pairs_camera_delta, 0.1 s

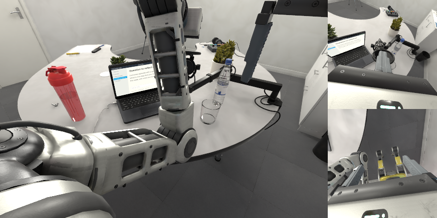R 169 -29 183, 0 79 61, 77 39 -50, 110. L 53 -206 422, 29 -14 95, 95 19 -26, 0. Camera 471, 0 -79 -61

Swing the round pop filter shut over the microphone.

L: position x=+11 y=-1 z=+0 rotation rx=-1.7 ry=+0.0 rz=+0.8
